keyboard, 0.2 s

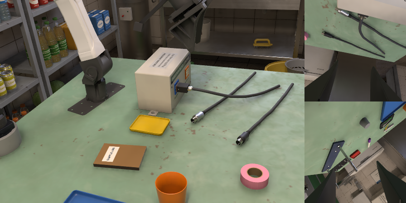R -368 356 216, 82 55 -12, 42 -46 78, 75. L 79 294 790, 55 81 -21, 35 0 94, 60. Camera 482, -4 50 87, 100 8 0

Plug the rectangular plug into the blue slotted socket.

esc
